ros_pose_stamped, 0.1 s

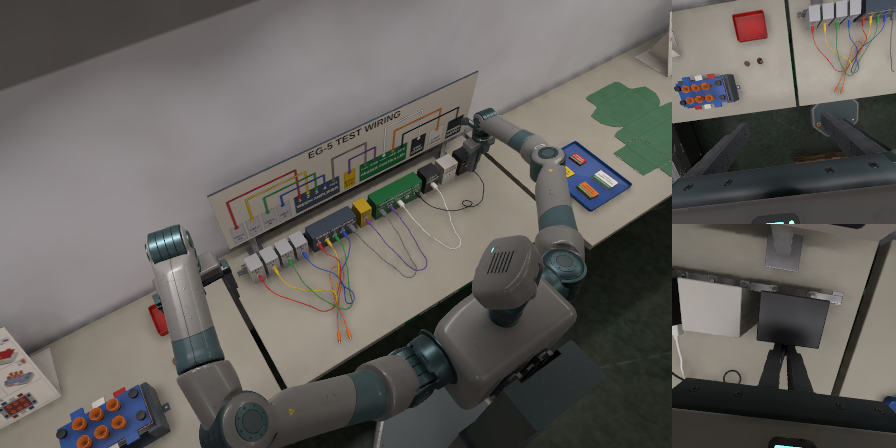R 697 -601 57, -1 0 -100, -1 -100 0, 11. L 428 550 543, 0 0 -100, 0 -100 0, 128. Base. Camera -134 508 1513, 50 -28 -82, -53 -85 -4
right_pose: {position: {x: 0.6971, y: -0.6005, z: 0.0570}, orientation: {x: -1.000, y: 0.004, z: 0.004, w: 0.001}}
right_gripper: {position: 0.0106}
left_pose: {position: {x: 0.4280, y: 0.5501, z: 0.5427}, orientation: {x: 1.000, y: 0.001, z: -0.001, w: 0.000}}
left_gripper: {position: 0.1280}
base: {forward: 0.0000, left: 0.0000, turn_left: 0.000}

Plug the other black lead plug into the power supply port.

right_pose: {position: {x: 0.7043, y: -0.6007, z: 0.0568}, orientation: {x: -1.000, y: 0.004, z: 0.003, w: 0.000}}
right_gripper: {position: 0.0052}
left_pose: {position: {x: 0.4278, y: 0.5499, z: 0.5428}, orientation: {x: 1.000, y: 0.001, z: -0.001, w: 0.001}}
base: {forward: -0.0001, left: -0.0002, turn_left: 0.000}
